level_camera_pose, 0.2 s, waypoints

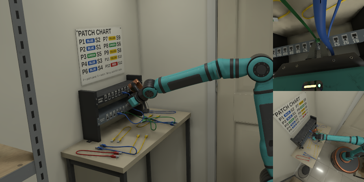R -91 473 1546, -65 62 43, -55 1 -84, 13. Camera 599, -1 23 97, 100 6 0
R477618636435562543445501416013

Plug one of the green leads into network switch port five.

R475618638435562543445501416000
